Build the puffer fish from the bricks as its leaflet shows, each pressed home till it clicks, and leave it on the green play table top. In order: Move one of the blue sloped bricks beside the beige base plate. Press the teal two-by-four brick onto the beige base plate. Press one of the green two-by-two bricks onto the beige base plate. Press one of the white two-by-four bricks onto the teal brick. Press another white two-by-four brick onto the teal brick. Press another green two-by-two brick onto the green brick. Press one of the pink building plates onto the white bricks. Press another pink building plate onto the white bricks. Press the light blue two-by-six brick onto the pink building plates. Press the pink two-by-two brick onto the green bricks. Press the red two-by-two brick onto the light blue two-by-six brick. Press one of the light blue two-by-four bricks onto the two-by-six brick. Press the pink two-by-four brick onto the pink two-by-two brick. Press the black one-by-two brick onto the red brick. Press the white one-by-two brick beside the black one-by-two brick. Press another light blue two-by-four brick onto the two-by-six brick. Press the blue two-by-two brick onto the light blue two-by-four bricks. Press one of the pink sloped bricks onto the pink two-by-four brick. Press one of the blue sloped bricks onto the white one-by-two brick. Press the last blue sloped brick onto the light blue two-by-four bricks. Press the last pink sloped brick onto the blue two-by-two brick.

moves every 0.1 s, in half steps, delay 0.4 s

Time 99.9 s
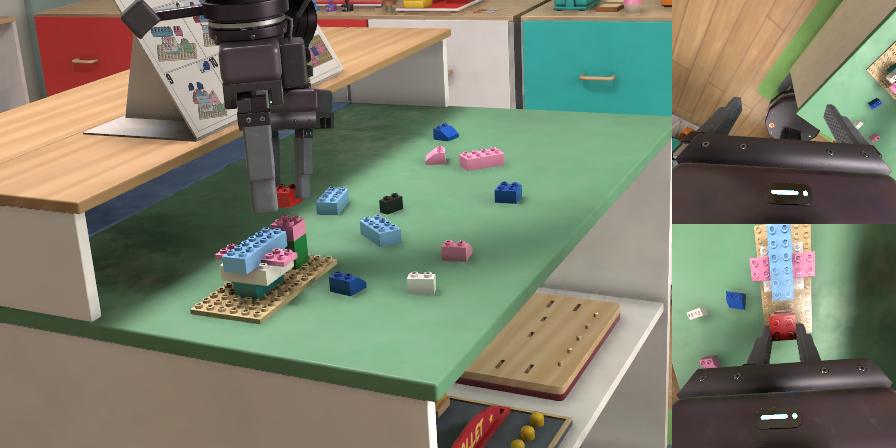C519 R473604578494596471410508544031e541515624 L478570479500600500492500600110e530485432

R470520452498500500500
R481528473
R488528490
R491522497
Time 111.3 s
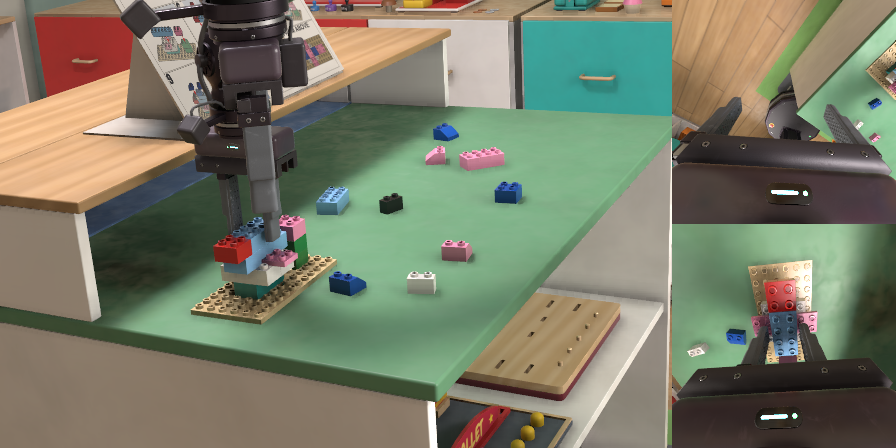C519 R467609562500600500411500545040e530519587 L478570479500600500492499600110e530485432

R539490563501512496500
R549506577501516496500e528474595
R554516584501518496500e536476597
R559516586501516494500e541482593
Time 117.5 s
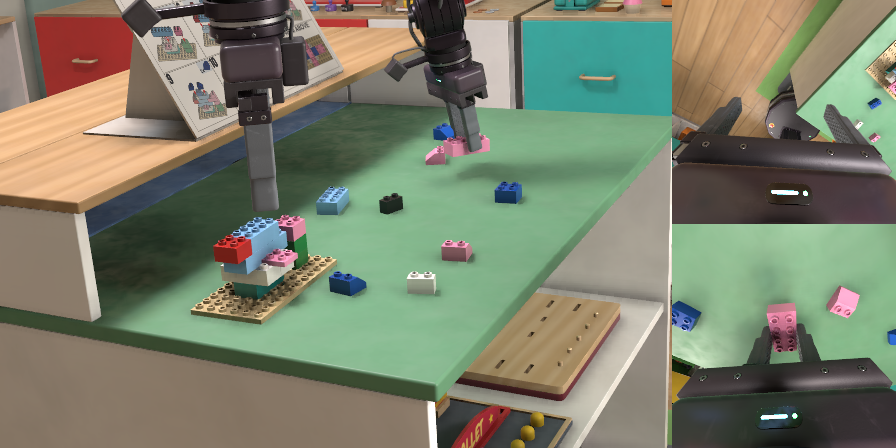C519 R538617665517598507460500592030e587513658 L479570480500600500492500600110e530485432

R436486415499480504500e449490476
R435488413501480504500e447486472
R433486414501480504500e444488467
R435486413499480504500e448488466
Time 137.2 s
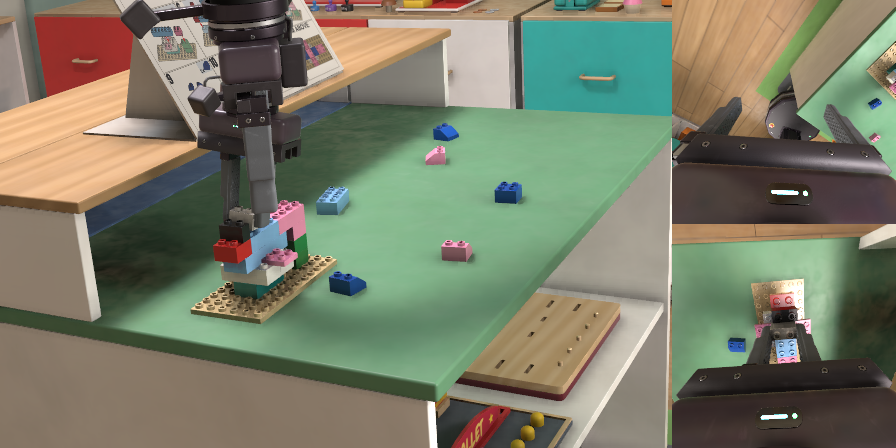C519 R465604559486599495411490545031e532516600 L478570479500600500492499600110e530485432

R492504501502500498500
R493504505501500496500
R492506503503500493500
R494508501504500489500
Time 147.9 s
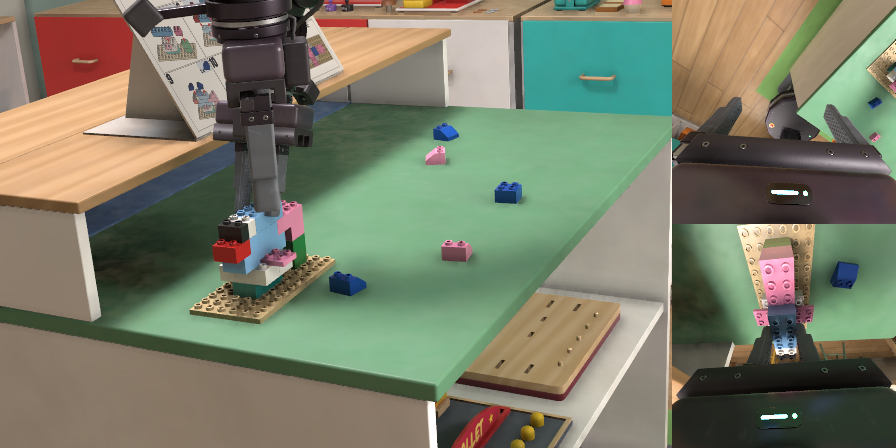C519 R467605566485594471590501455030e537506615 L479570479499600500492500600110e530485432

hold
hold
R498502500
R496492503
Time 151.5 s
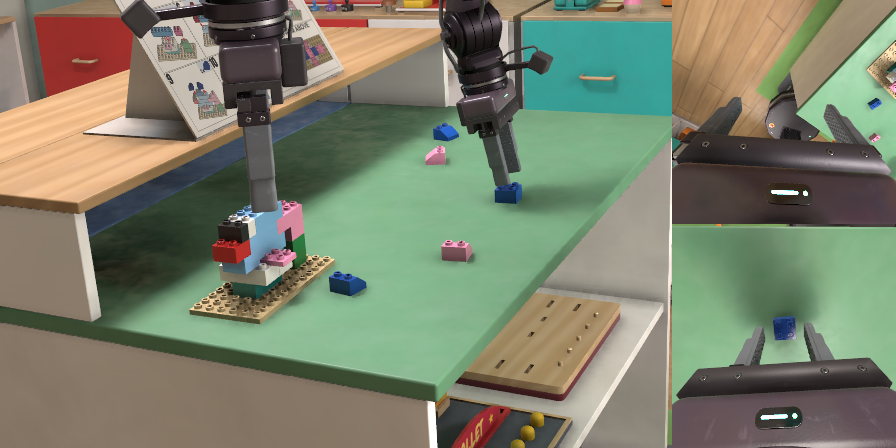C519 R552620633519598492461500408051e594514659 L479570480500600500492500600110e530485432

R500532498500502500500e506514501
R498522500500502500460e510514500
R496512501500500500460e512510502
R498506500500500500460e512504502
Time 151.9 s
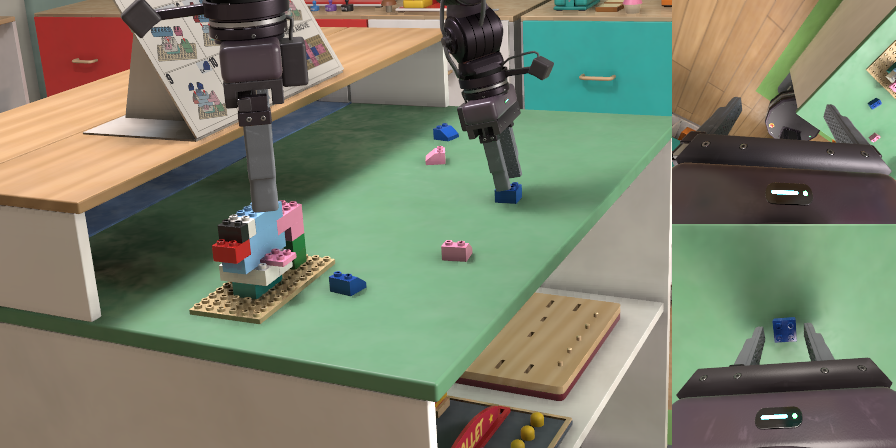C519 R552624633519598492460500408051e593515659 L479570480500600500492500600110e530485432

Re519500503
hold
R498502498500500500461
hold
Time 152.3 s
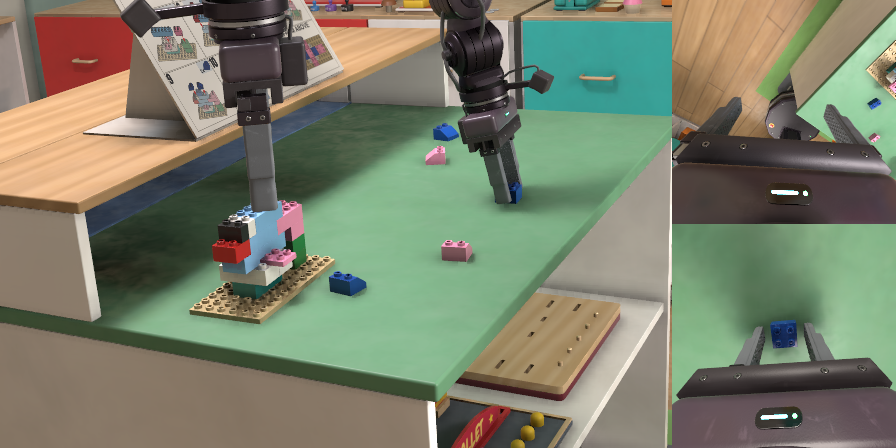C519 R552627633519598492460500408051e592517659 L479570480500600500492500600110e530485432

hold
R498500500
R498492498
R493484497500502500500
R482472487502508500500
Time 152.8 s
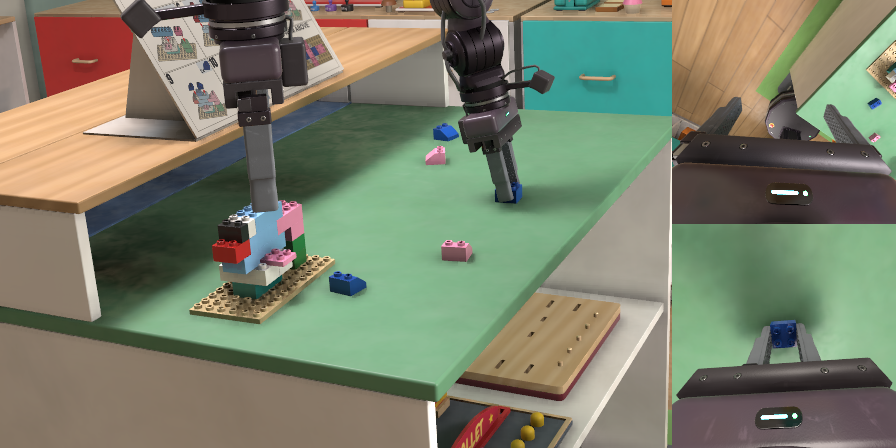C519 R552627633519598492460500408031e593517659 L479570480500600500492500600110e530485432

R468464475504516501500
R449464458505526503500
R432468446507534503500
R423470438507540503500
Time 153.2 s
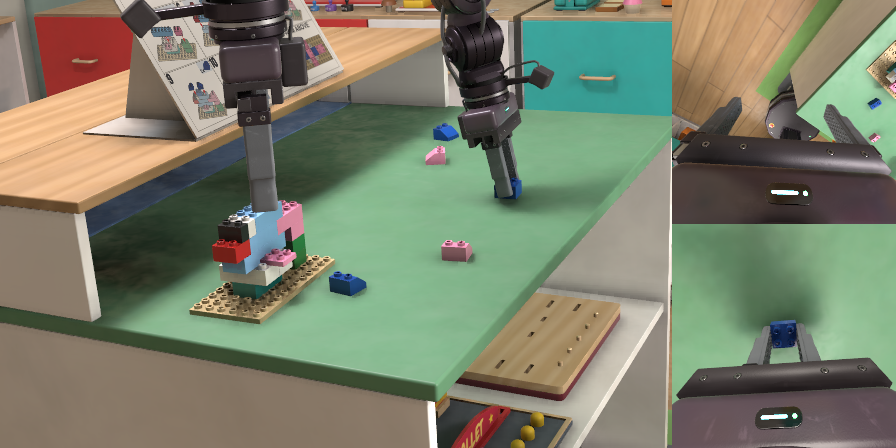C519 R551624632519598492458500409031e593516659 L479570480500600500492500600110e530485432

R418474432505542505500e443486483
R416476433505544507500
R416476433505544507500
R418478432505544505500
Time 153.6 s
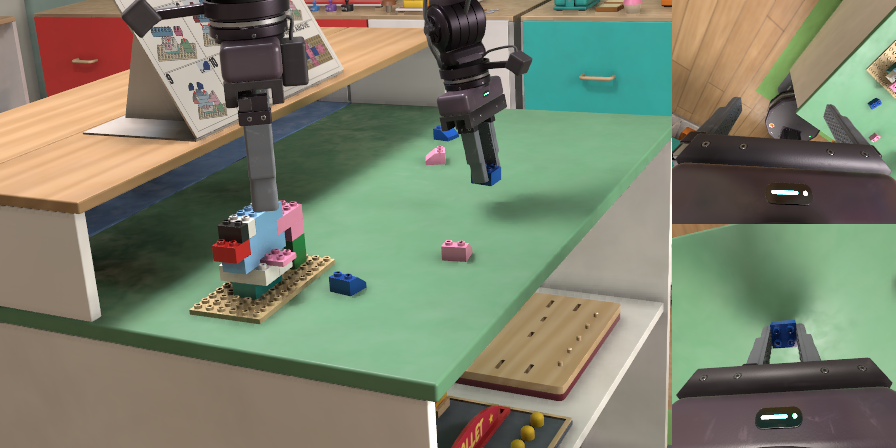C519 R539615622514599492439503421031e583515657 L479570480500600500492500600110e530485432

R416476433503544506500
R414476433503546506500
R416478433501546506500e442480453 Le511498490
R418478432501544506500e443472448
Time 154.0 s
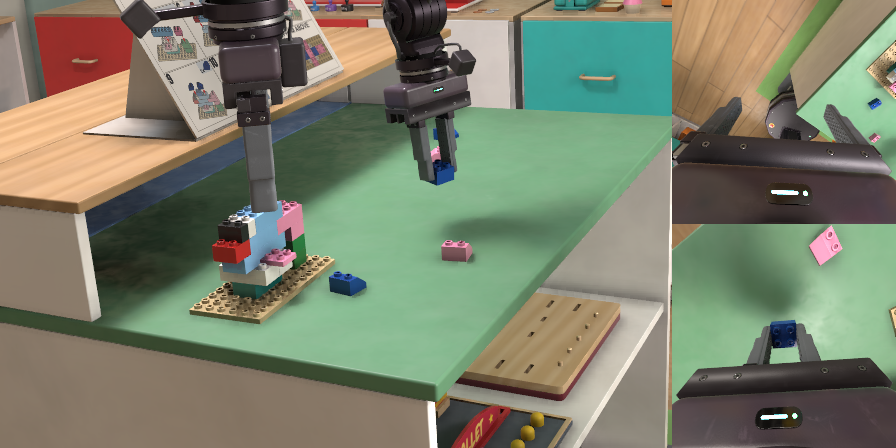C519 R519608605506600493414502449031e567513650 L479570480500600500492500600110e530485432

R416474435501544508500e449482448
R416476435499544508500e452486443
R416476435499544506500e453480437
R416476433497544507500e457480432
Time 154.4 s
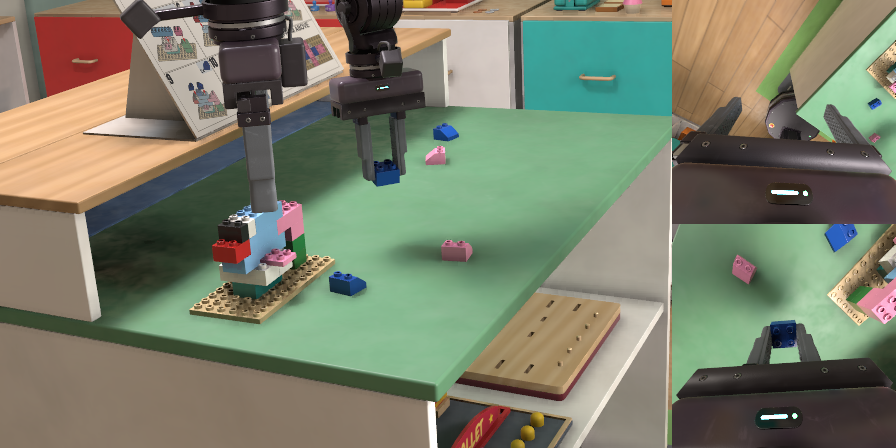C519 R502603592500600493403499478031e552511638 L478570479500600500492500600110e530485432

R416478435497544507500
R426488441497540507500
R435498450497534507500
R452512465497524505500
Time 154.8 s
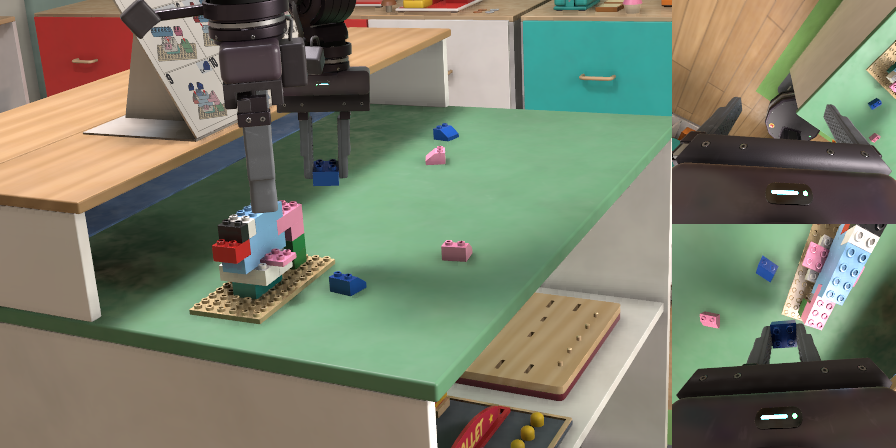C519 R484597576494600494401494512031e541507622 L478570479500600500492500600110e530485432

R470524479498516502500
R485524492
R494522501
R496514503
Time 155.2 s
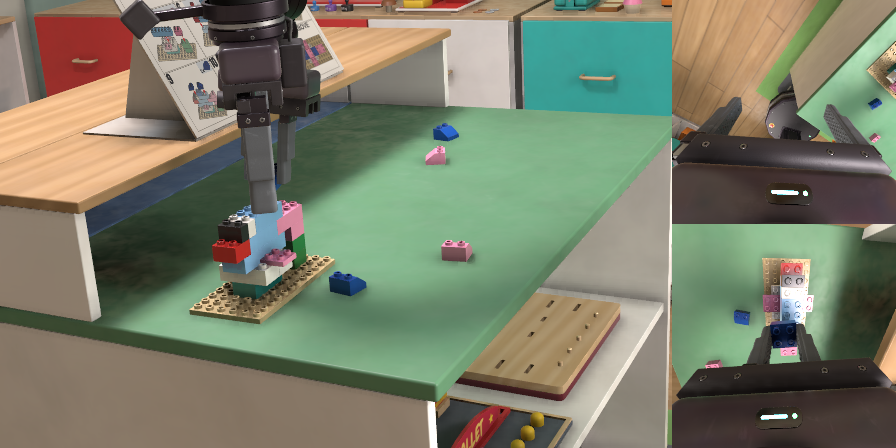C519 R469594564487599495409491540031e534510607 L478570479500600500492500600110e530485432

hold
hold
R496508501
R496514503500498500500
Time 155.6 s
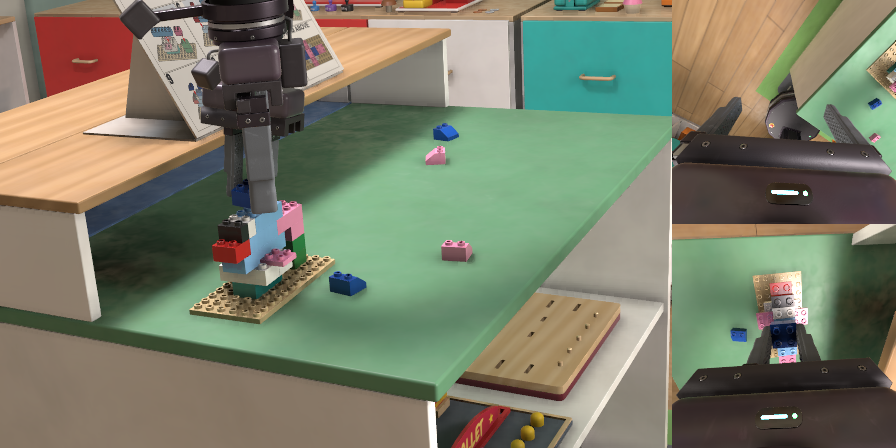C519 R466599562487599495411490544031e533512605 L478570479500600500492500600110e530485432

R497512505
R497506507
R495504505498500498500
R493504505496500499500
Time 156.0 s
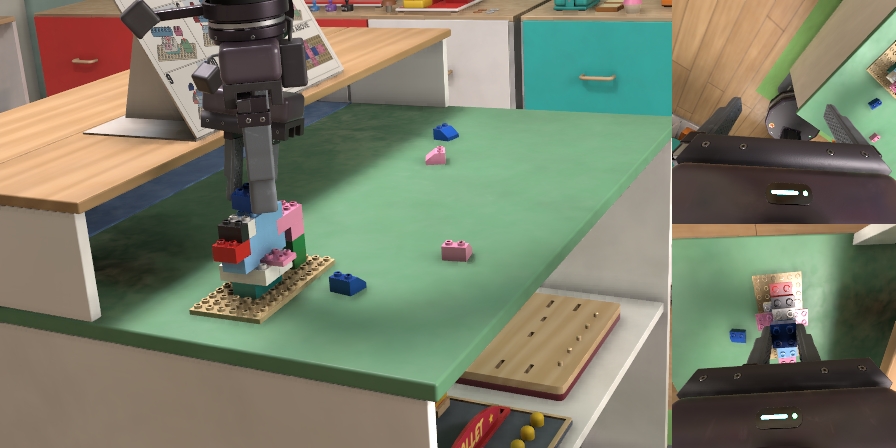C519 R466600562486599495411490544031e533513604 L478570479500600500492499600110e530485432

R494506503491500497500
R497506505489500496500
R499506504485500496500
R498508502483500495500
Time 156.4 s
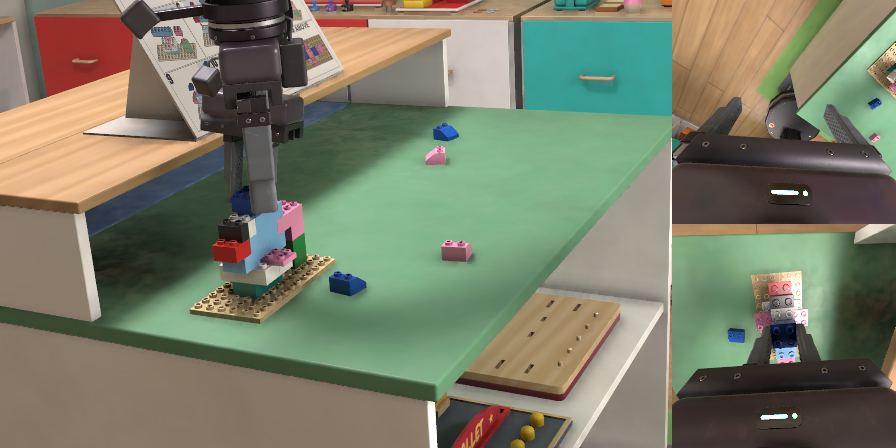C519 R466600562487599493410491544031e533513605 L478570479500600500492499600110e530485432

R498516502489500496500
R496522501
R496522501
hold
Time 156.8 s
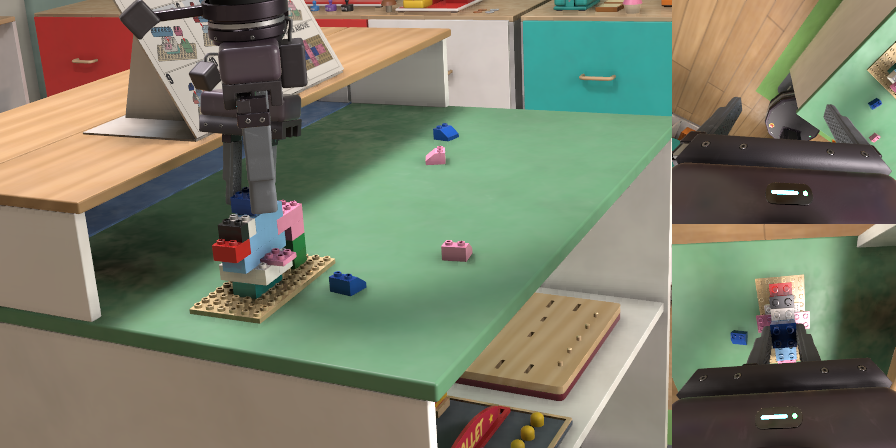C519 R466601563490598483410499544031e534515608 L478570479500600500492500600110e530485432

hold
hold
R498512500500500498510
R498506500500500498509
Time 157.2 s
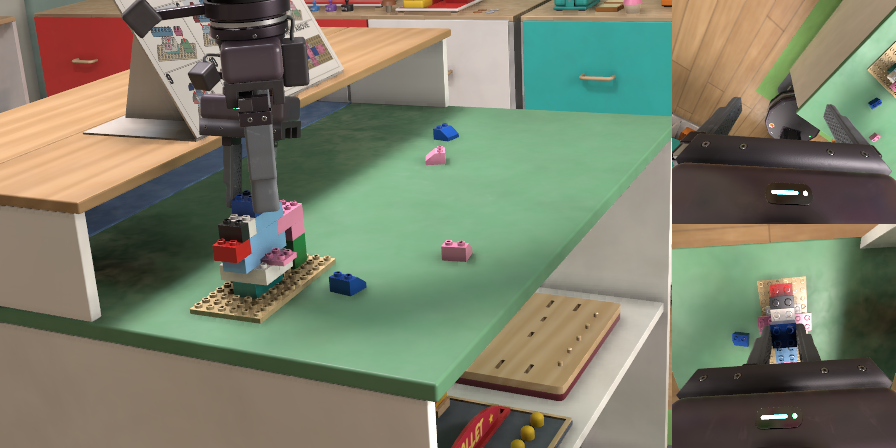C519 R466601563490598481410500544031e534516608 L479570479500600500492499600110e530485432

R498504500
hold
hold
R496504501500500500500
hold
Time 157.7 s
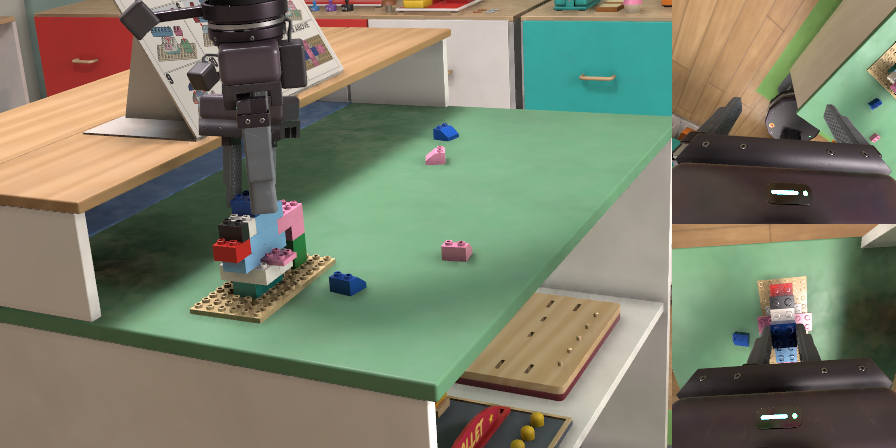C519 R466601563491598481410500544031e534516608 L478570479500600500492500600110e530485432

hold
hold
R498502502
R498494502
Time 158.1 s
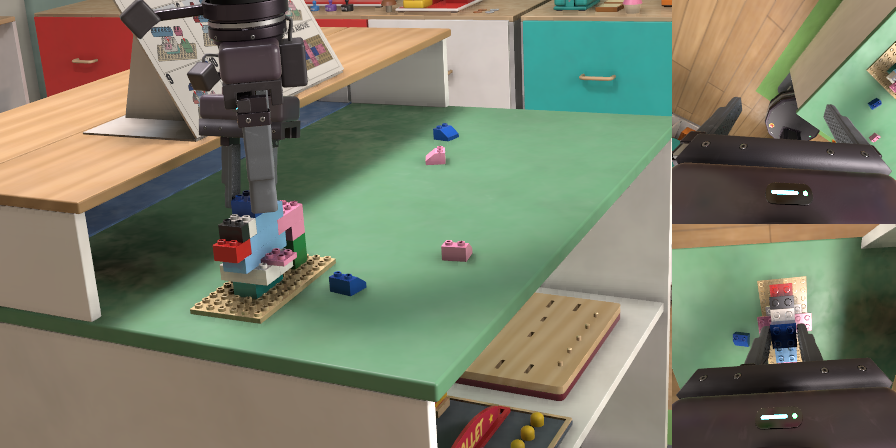C519 R466601563491598481410500544040e534516608 L478570479500600500492499600110e530485432

R496480503
R498466502
R507456505502500500512
R522462509502498500500
R541480514504498497500e520478545
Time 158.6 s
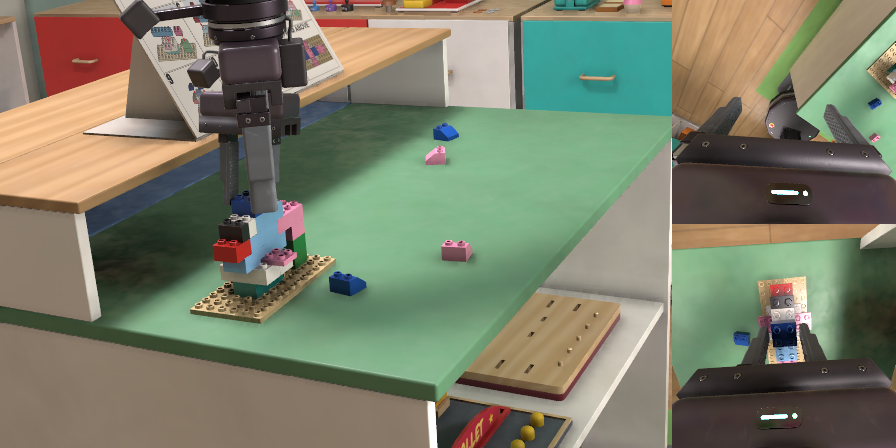C519 R466598563491598481410500544040e534515609 L478570479500600500492500600110e530485432

R560508523506498497500e528486558
R577534526508496497500
R586546529507496495500
R588546528507496495500
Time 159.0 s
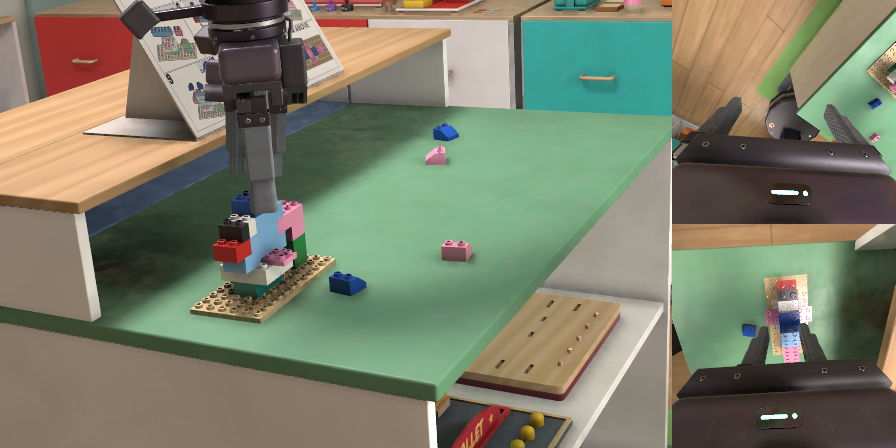C519 R471591564491598483410499544040e537510615 L479570479500600501492499600110e530484432

R590550528507496495500
R588550528507494495500
R588548528507494495500
R588548528508496497500e532508537
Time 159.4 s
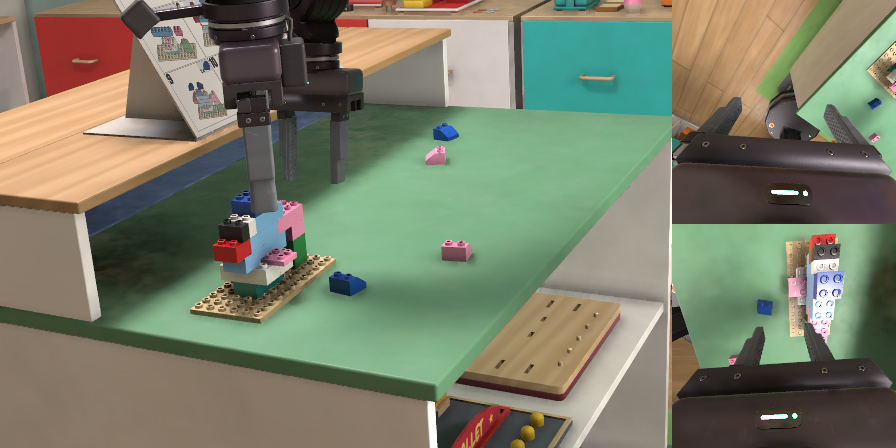C519 R493600571494599490409499541052e544512627 L478570479500600500492499600110e530485432

R588550528508496497500
R581548525507496495500
R566546522507498495500
R547542517506498497500
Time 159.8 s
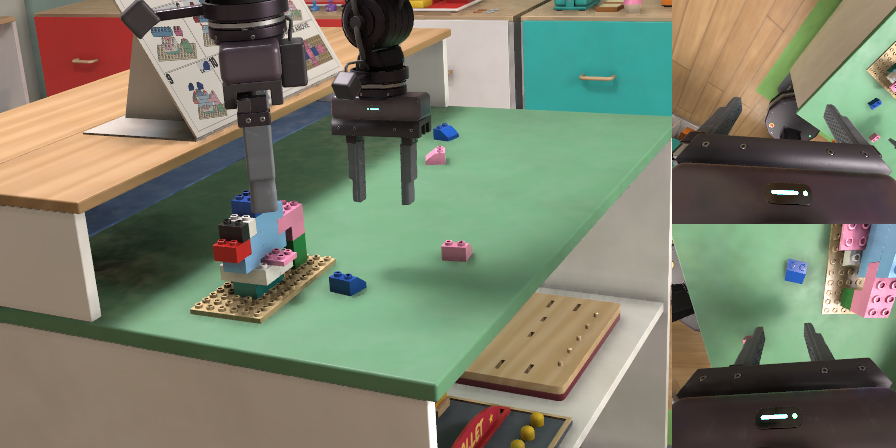C519 R511609576497600495407499538052e551516636 L479570479500600500492499600110e530485432

R526532510
R511522504
R500512502
R498506500
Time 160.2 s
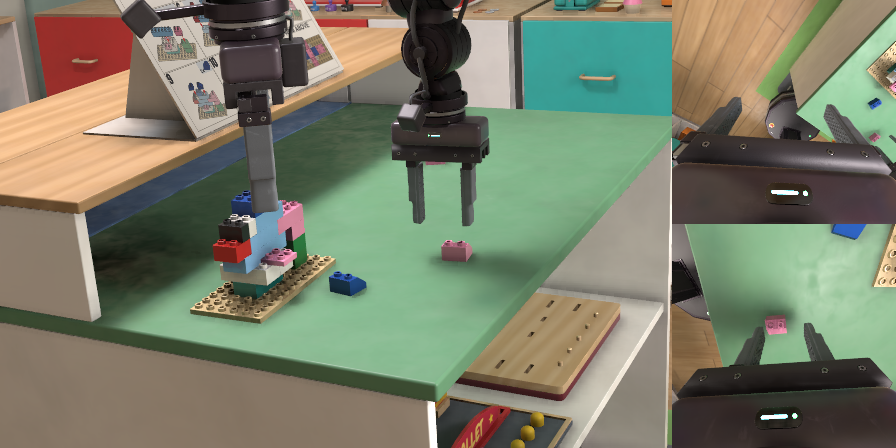C519 R526618581499600500407499536052e555520640 L479570479500600500492500600110e530485432

hold
hold
hold
hold
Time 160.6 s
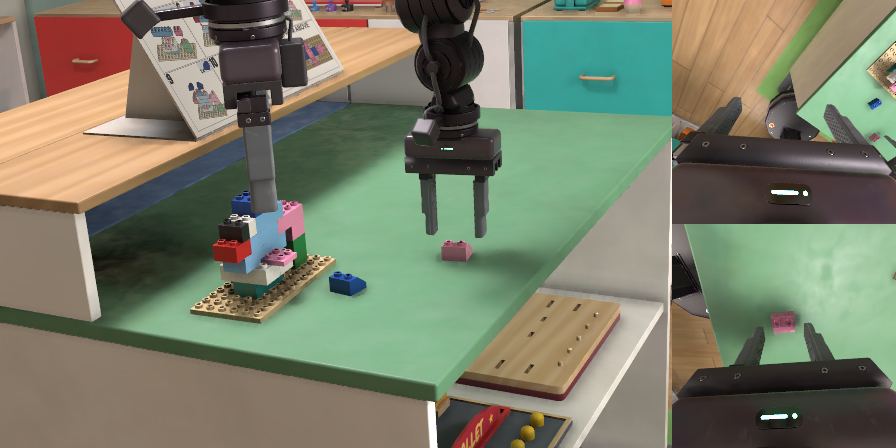C519 R528621581500600500406500535052e556521641 L479570479500600500492500600110e530485432

R498520500
R498536500
R498534502
R496524503500500500460
R498514500500500500460
R498506500500500500460
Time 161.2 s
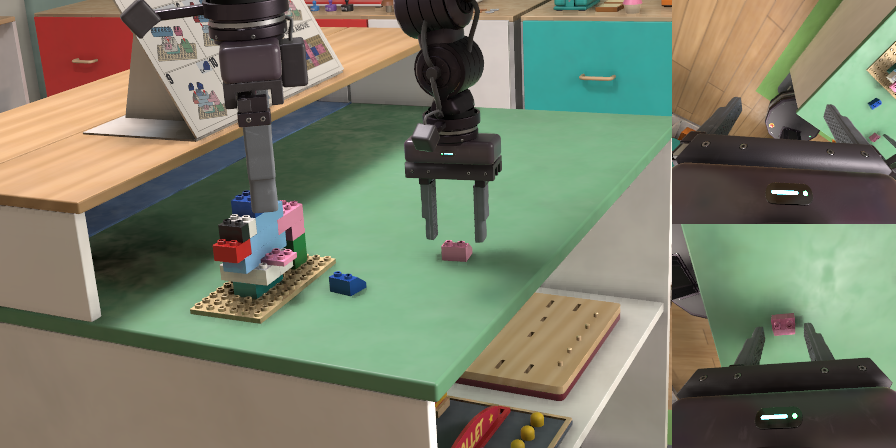C519 R528625581500600500406500535052e555523640 L479570479500600500492500600110e530485432

hold
R498502500500500500460
hold
R498500500
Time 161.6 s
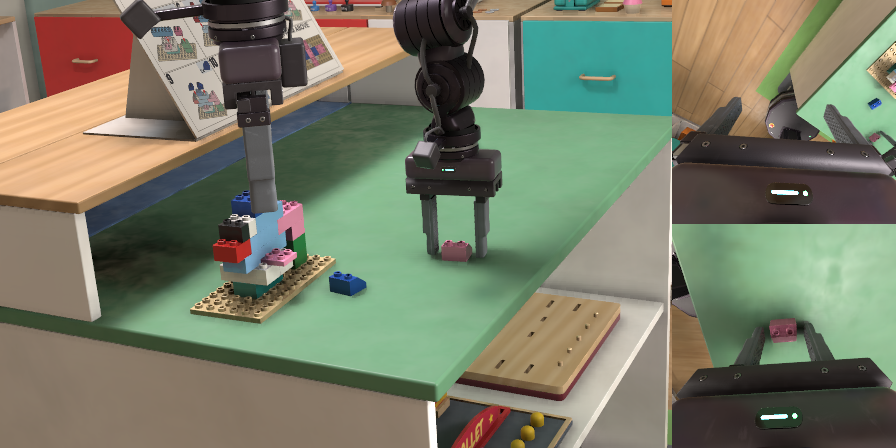C519 R528627581500600500406500535041e555525640 L479570479500600500492500600110e530485432

R498494502
R496484503500496500500
R488472500500484500500e498474502
R480466499502470500500
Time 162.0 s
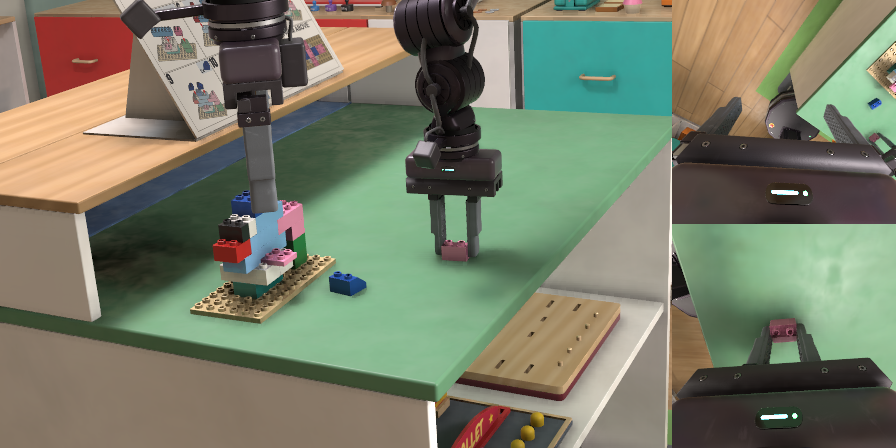C519 R528627581500600500406500535031e555525640 L478570479500600500492500600110e530485432

R468468501502450500500
R458472501504434499500
R451476500504424499500
R447478498504420497500e475466474
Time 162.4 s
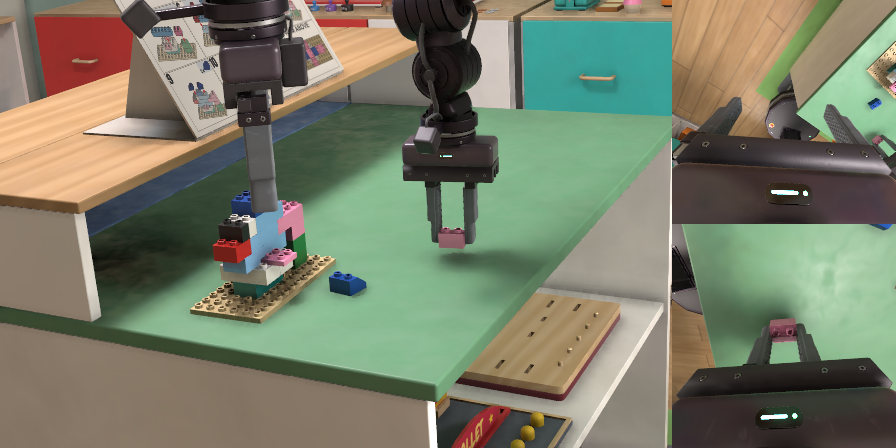C519 R526621581499600501403499523031e554520639 L479570479500600500492500600110e530485432

R447480500506418497500e475462472
R447482500506416499500e480466475
R447482498504416499500e484468476 Le507502491
R447480500504416497500
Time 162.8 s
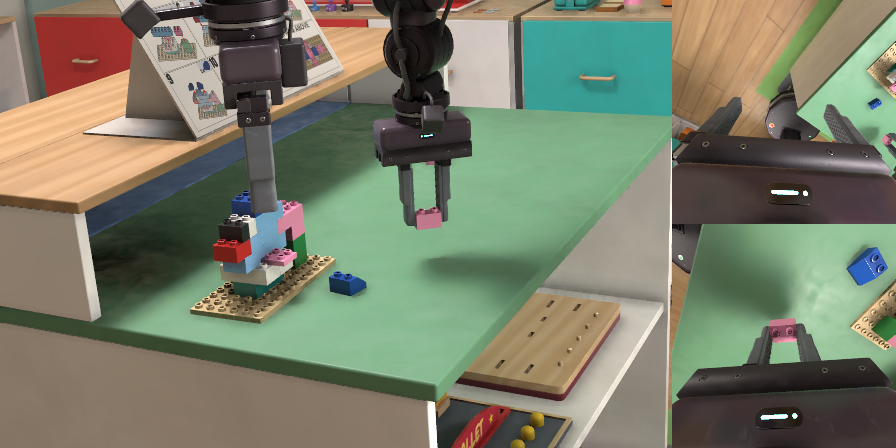C519 R516614581499600503405500467031e549514635 L478570479500600500492500600110e530485432

R447480500505416495500
R447480500505416495500
R447482500505416495500
R447482500505416495500
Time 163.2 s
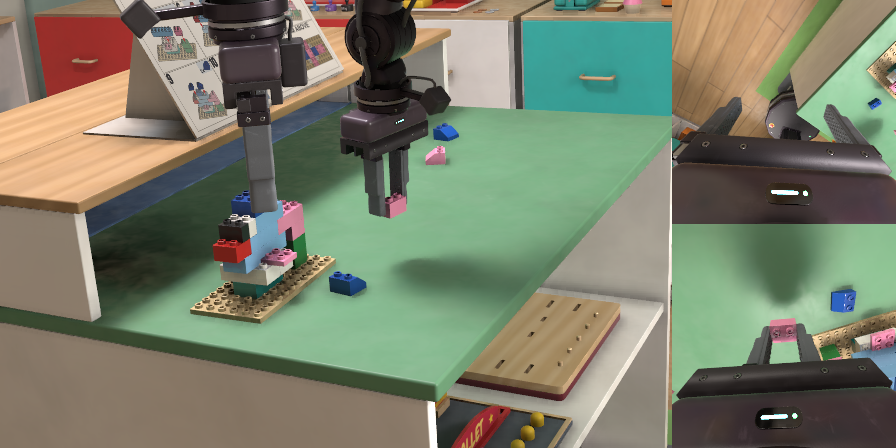C519 R503609581498600506452504413031e544507628 L479570479500600500492500600110e530485432

R447482500507416495500e488462461
R447480500507416495500
R447480498507416493500
R447484500507418491500e490486465
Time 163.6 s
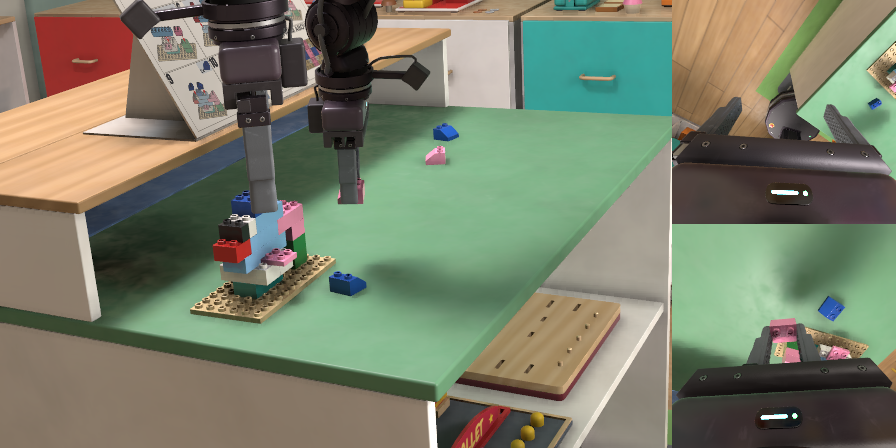C519 R493604580497600509507509401031e540502619 L478570479500600500492500600110e530485432

R452492502505424491500e492496473
R460504501505436493500e491510481
R470514501505454495500e492516485
R482524503504472497500e494510489
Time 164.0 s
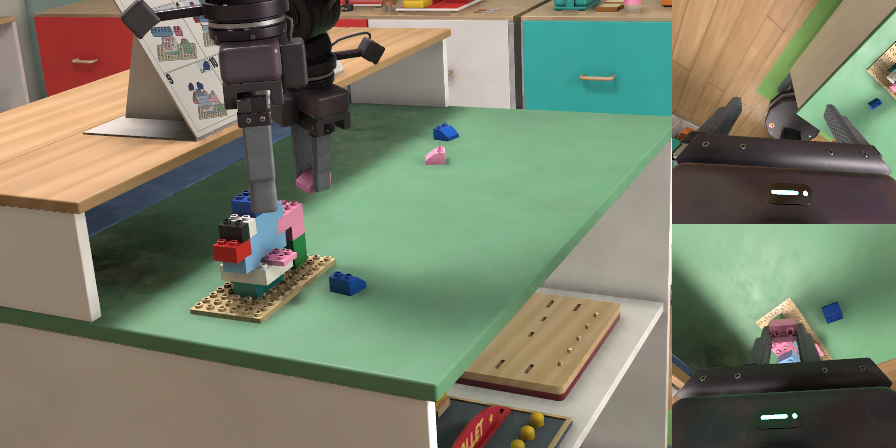C519 R480599580496599512571511431031e537497609 L479570479500600500492500600110e530485432

R490526502500488500500e498508500
R496522501e499510508
R498514502500500500500e502504510
hold
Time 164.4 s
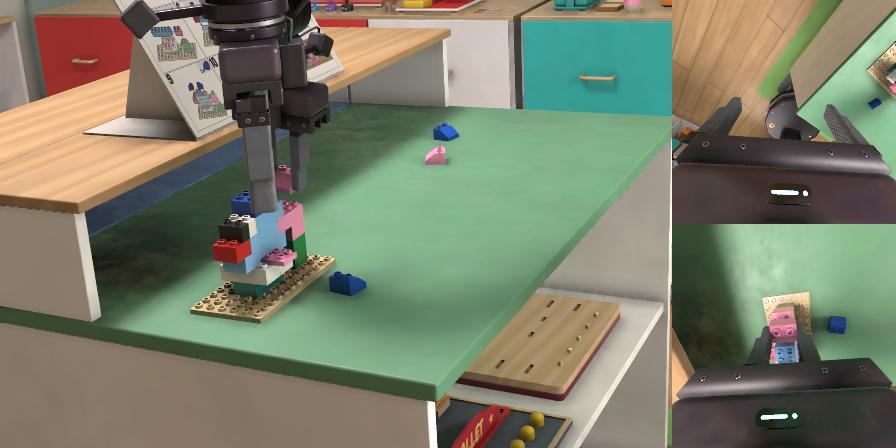C519 R475601580496599514589510455031e534501604 L478570479500600500492500600110e530485432

hold
hold
R498510502
R498514502
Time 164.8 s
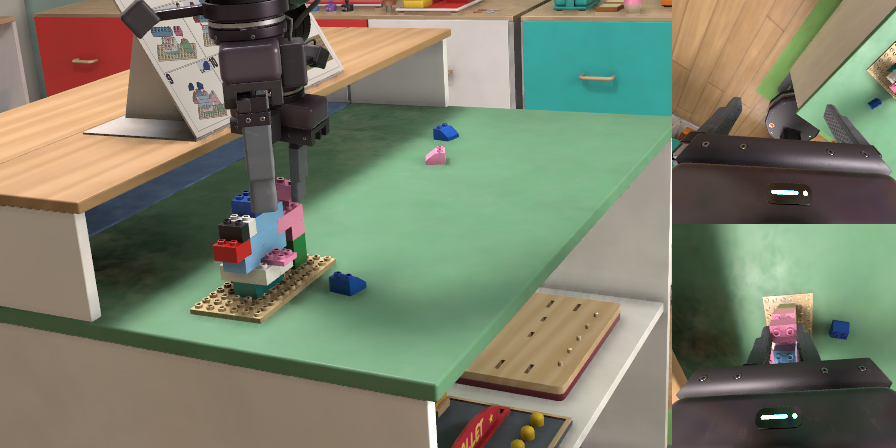C519 R475604580495599514589510456031e534503604 L478570479500600500492500600110e530485432

R499512506
R499506506
R497504507498498498500
R493504505495498497500
R493506505491500497500
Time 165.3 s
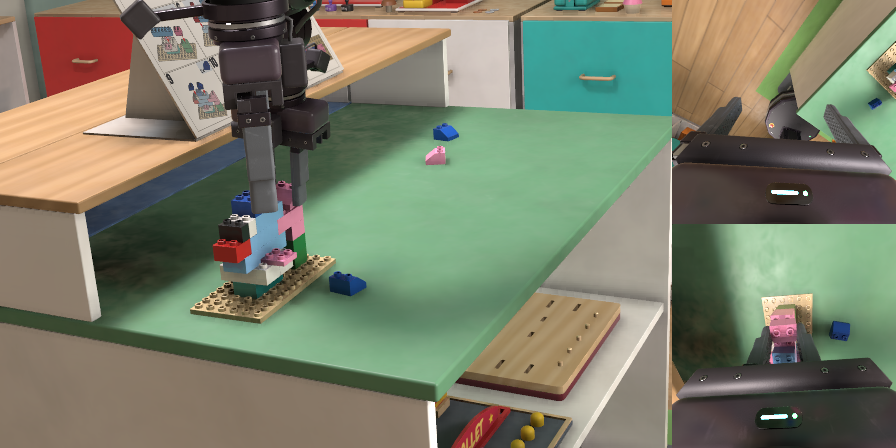C519 R475605580495599514589510456031e534504604 L478570479500600500492499600110e530485432

R497506505489500498500
R496506503485500494500
R498510500483500493500
R498516500
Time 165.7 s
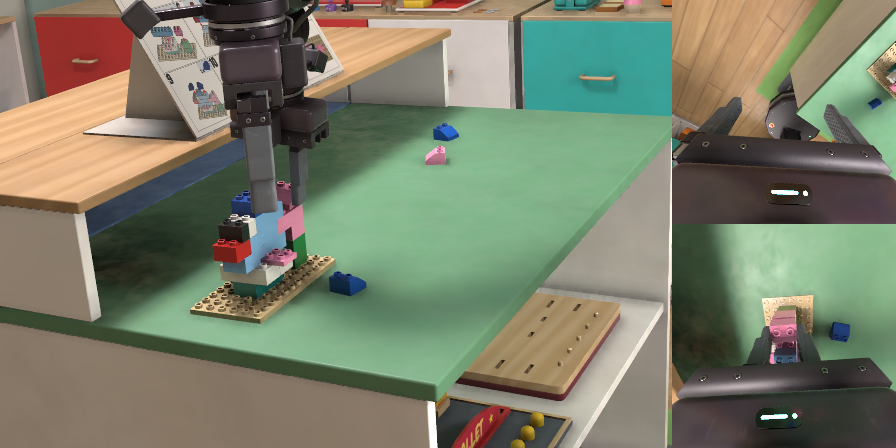C519 R475606581497599510590507456031e534504605 L478570479500600500492499600110e530485432

R498522500496500499500
R498524500
hold
hold
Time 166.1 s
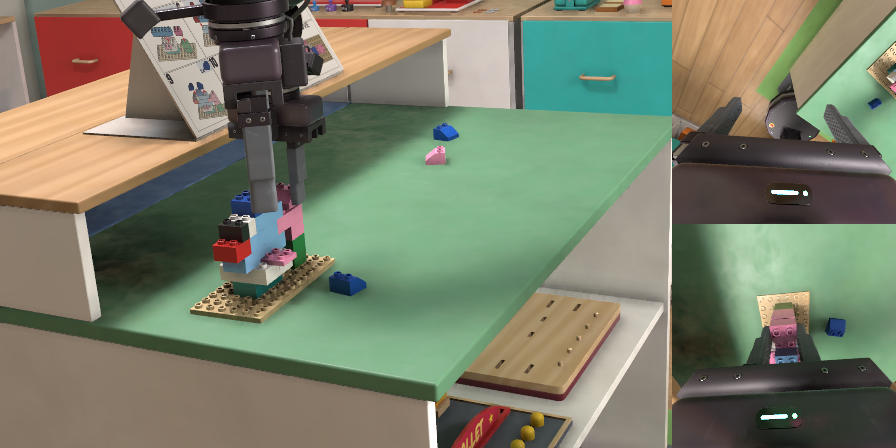C519 R475606581500600500590500456031e535505608 L479570479500600500492500600110e530485432

R498512500500500500510
R498506500500500500509
R498504500
hold
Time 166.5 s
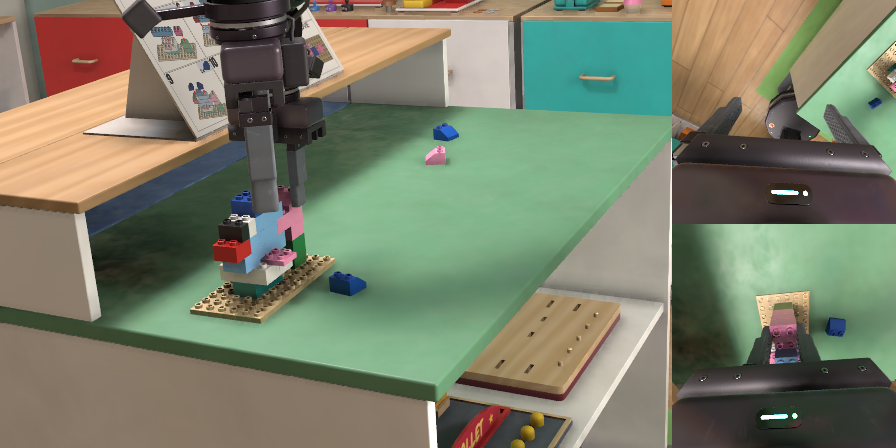C519 R475607581500600500590500456031e535506608 L479570479500600500492499600110e530485432

hold
hold
R496494503
R496482503
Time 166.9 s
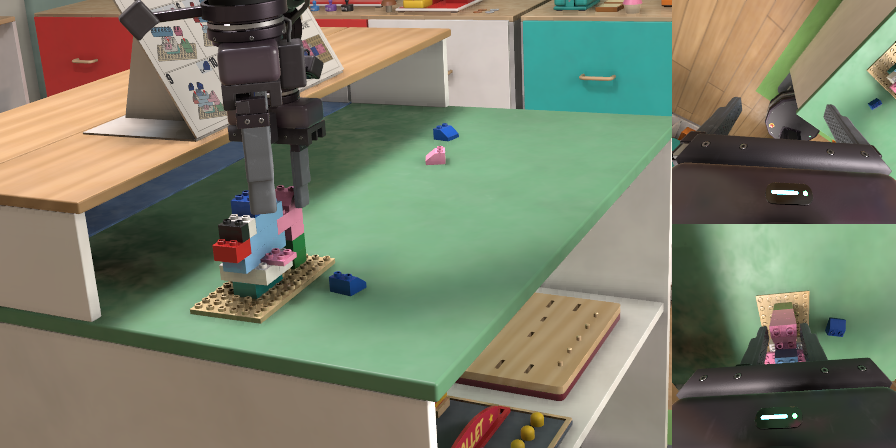C519 R475607581500600500590500456040e535506609 L478570479500600500492500600110e530485432

R498466500
R504456497500500498512
R515462490500502498500
R527478477500504500500
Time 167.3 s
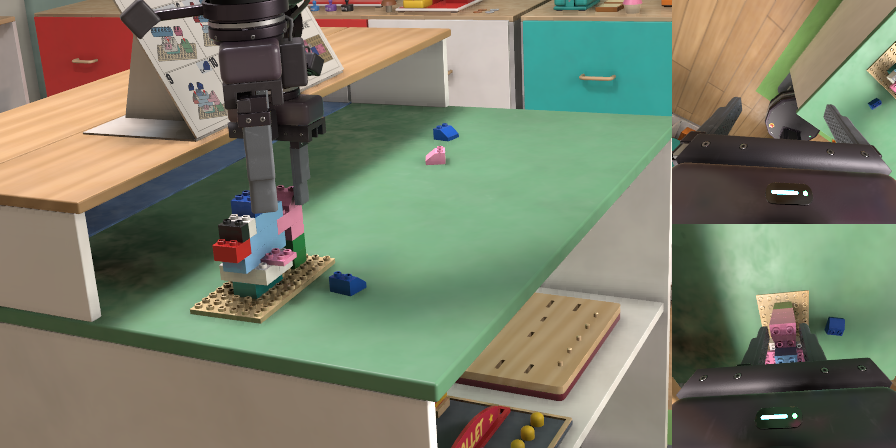C519 R475604581500600500590500456040e535504609 L478570479500600500492500600110e530485432

R541504467500508500500
R552526457500510500500
R555542453500510498500
R549552453500512500500
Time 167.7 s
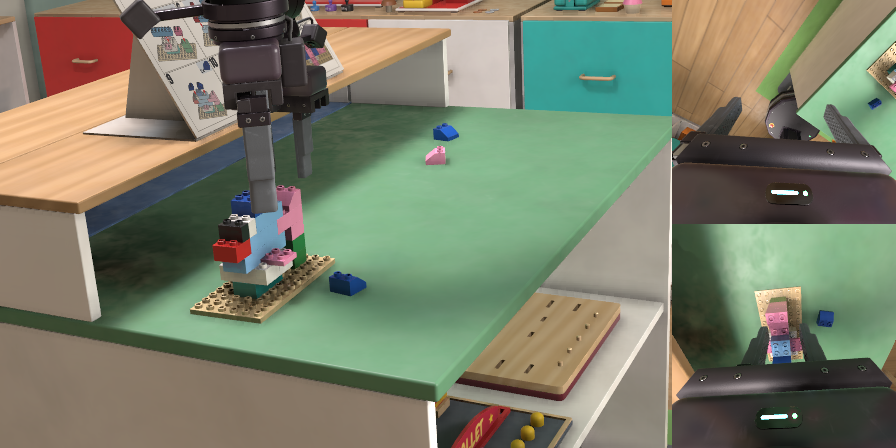C519 R479596578500600500589500454040e537499612 L479570479500600500492500600110e530485432

R536564458500514500500
R520570462500516498500
R506568475500514498500
R497562484500510500500
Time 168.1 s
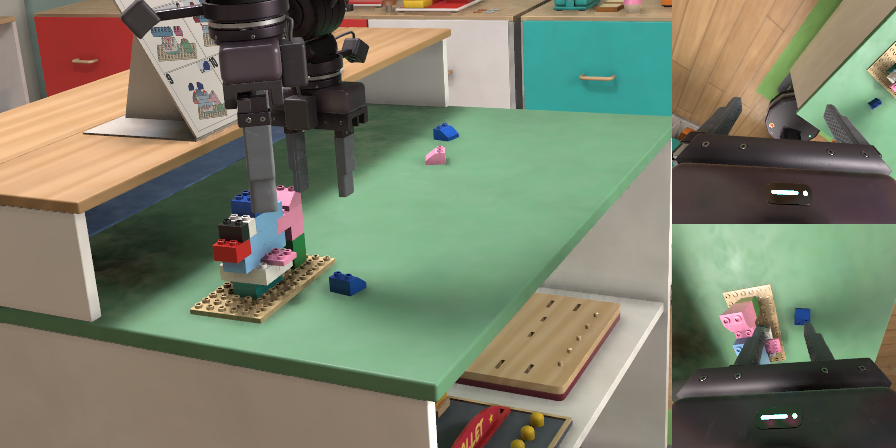C519 R491604568500600500585500447052e537503614 L479570479500600500492500600110e530485432

R495544493500506500500
R496528499498504500500
hold
R498506502
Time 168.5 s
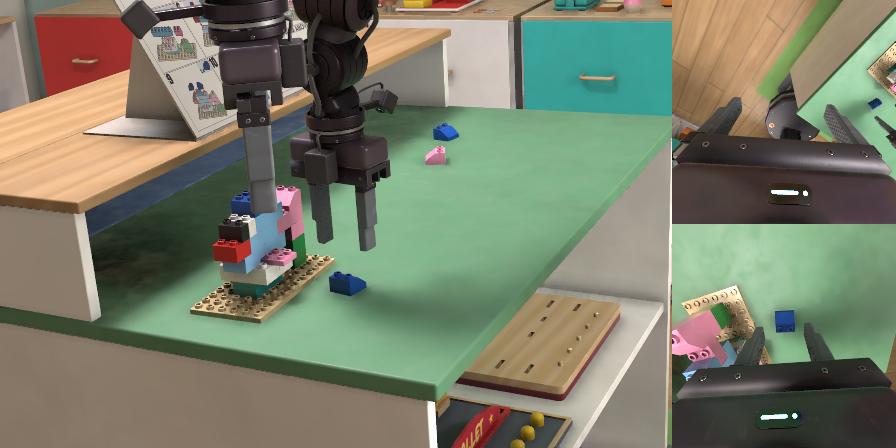C519 R493618561500600500579500439052e534512609 L478570479500600500492500600110e530485432

hold
hold
R498522502
R498536502500498500500
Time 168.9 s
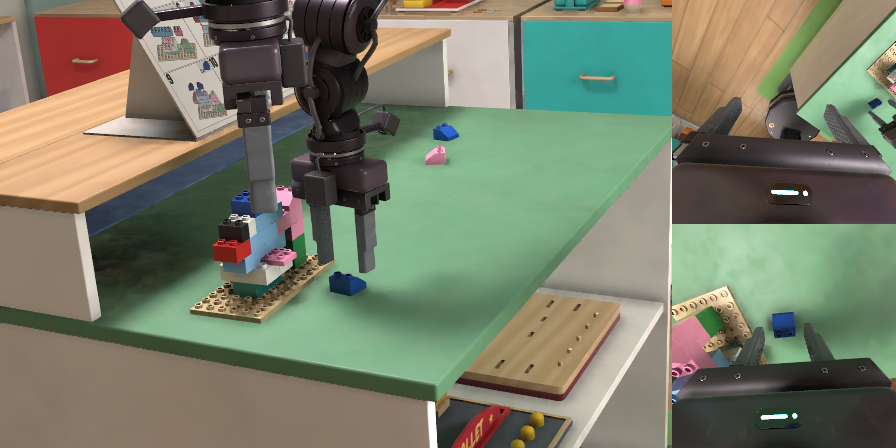C519 R493621561500600499578499437052e534514608 L479570479500600500492500600110e530485432

R498534502
R498522502500500500460
R498514502500500500460
R498506500500500500460
hold
